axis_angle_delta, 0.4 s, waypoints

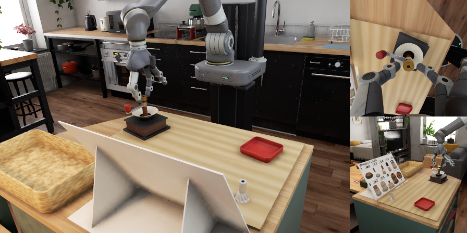R 600 -39 163, 0 0 -100, -98 -18 0, 42, tips 0 -34 176, 30 125 157, 0 32 179, -30 125 157. Base. Camera 1361 702 534, -72 -56 -41, -59 80 -6

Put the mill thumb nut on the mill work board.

position: 0.0 0.0 0.1; rotation: 0.01 0.00 -1.00 23.2; gripper: 4.2; thumb: 0.0 0.1 0.0; index: 0.0 0.0 0.0; middle: 0.0 -0.1 0.0; ring: 0.0 0.0 0.0
base: 0.0 0.0 0.0
